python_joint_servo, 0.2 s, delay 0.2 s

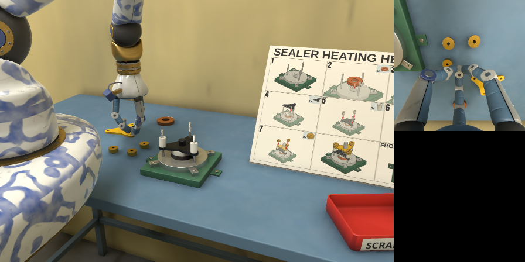R joints 30 43 39 124 -54 33 -10, 432 22 56, -1 0 -100, 50 87 0, 10, tips 0 -13 146, 11 7 147, -12 6 147. Torso joints 584. Base. Camera -280 -458 404, 85 35 -39, 38 -92 0
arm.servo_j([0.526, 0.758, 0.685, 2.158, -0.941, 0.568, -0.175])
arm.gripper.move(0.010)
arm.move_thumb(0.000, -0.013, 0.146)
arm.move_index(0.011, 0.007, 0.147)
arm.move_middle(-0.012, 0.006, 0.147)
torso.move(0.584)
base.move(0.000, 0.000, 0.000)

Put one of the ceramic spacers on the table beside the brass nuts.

arm.servo_j([0.393, 0.828, 0.602, 2.132, -1.025, 0.506, -0.040])
arm.gripper.move(0.000)
arm.move_thumb(0.000, -0.005, 0.142)
arm.move_index(0.000, 0.000, 0.141)
arm.move_middle(-0.001, -0.001, 0.141)
